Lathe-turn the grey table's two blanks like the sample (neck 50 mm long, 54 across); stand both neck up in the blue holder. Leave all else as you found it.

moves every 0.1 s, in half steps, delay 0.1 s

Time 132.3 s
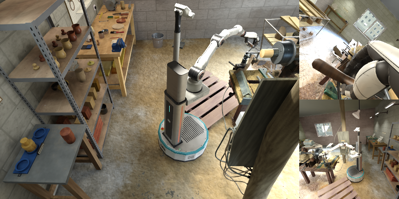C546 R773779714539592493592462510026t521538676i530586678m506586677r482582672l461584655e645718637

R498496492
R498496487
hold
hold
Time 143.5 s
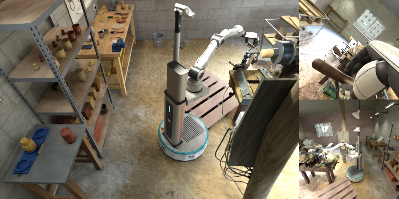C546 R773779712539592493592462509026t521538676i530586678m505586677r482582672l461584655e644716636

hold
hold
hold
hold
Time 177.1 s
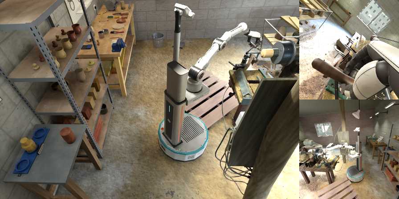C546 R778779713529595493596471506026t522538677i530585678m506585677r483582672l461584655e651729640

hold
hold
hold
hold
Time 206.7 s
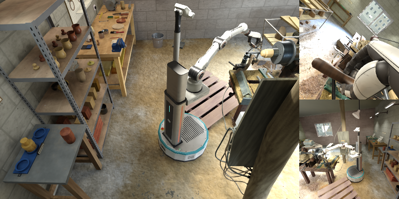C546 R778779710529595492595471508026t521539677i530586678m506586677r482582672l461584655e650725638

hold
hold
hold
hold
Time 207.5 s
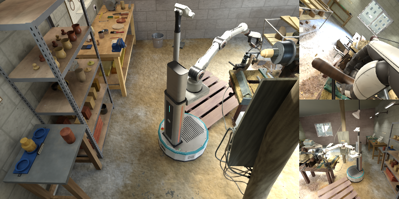C546 R778779710529595492595471507026t521539677i530586678m506586677r482582672l461584655e650725638

hold
hold
hold
hold
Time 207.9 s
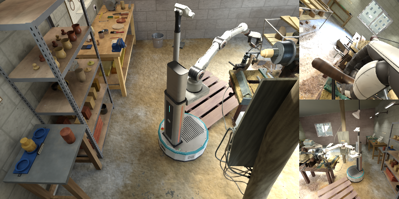C546 R778779710529595492595471508026t521539677i530586678m506586677r482582672l461584655e650725638

hold
hold
hold
hold
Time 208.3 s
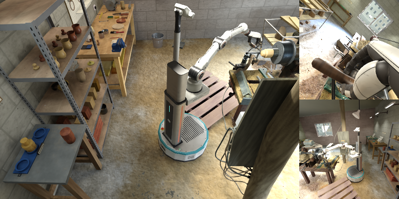C546 R778779710529595492595471508026t522539677i530586678m506586677r482582672l461584655e650725638

hold
hold
hold
hold
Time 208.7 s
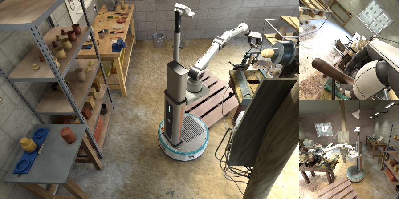C546 R778779710529595492595471508026t521539677i530586678m506586677r482582672l461584655e650725638

hold
Rt492527491
hold
hold
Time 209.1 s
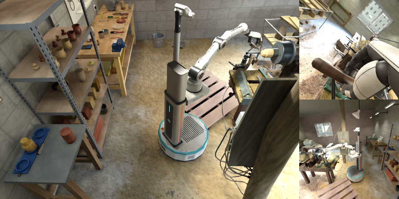C546 R778779710529595492595471507026t521539677i530586678m506586677r482582672l461584655e650725638

hold
hold
hold
hold
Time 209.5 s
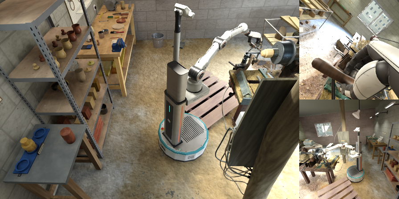C546 R778779710529595492595471507026t521539677i530586678m506586677r482582672l461584655e650725638

hold
hold
hold
hold
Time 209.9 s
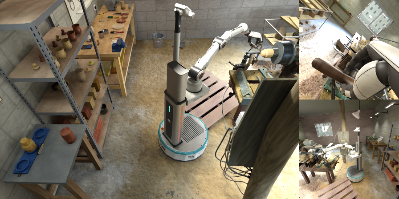C546 R778779710529595492595471507026t521539677i530586678m506586677r482582672l461584655e650725638

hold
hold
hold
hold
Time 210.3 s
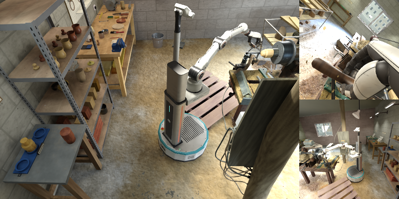C546 R778779710529595492595471508026t521539677i530586678m506586677r482582672l461584655e650725638

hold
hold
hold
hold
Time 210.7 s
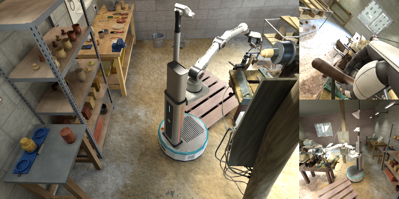C546 R778779710529595492595471508026t521539677i530586678m506586677r482582672l461584655e650725638

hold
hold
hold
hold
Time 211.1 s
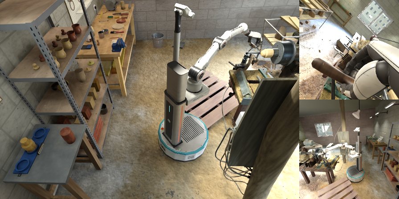C546 R778779710529595492595471508026t521539677i530586678m506586677r482582672l461584655e650725638

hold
R503498487
R502498486
hold
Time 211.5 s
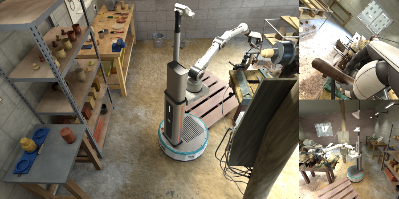C546 R778779710529595492595471508026t521539677i530586678m506586677r482582672l461584655e650725638

hold
hold
hold
hold
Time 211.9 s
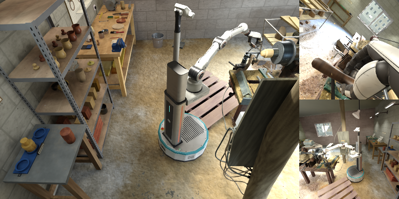C546 R778779710529595492595471508026t521539677i530586678m506586677r482582672l461584655e650725638

hold
hold
hold
hold
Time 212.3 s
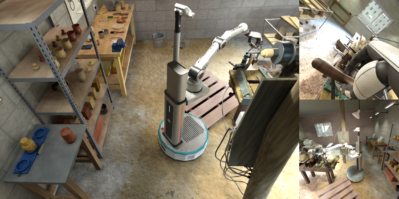C546 R778779710529595492595471508026t521539677i530586678m506586677r482582672l461584655e650725637

hold
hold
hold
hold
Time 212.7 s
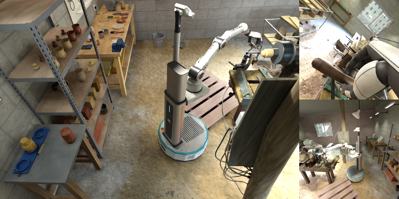C546 R778779710529595492595471508026t521539677i530586678m506586677r482582672l461584655e650725637

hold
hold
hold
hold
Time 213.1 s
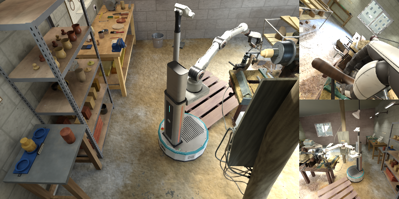C546 R778779710529595492595471507026t521539677i530586678m506586677r482582672l461584655e650725637

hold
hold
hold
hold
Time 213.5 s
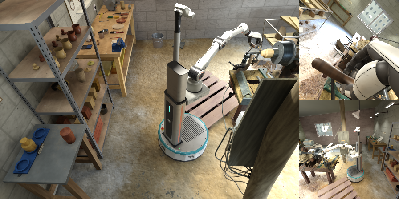C546 R778779710529595492595471508026t521539677i530586678m506586677r482582672l461584655e650725637

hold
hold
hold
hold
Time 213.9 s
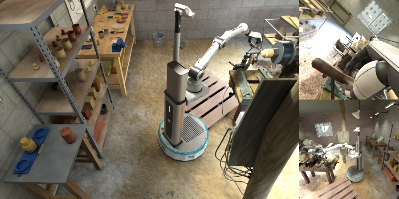C546 R778779710529595492595471508026t521539677i530586678m506586677r482582672l461584655e650725637

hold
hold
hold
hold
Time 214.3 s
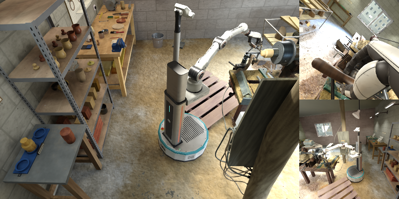C546 R778779710529595492595471507026t521539677i530586678m506586677r482582672l461584655e650725637

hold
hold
R500498487
hold
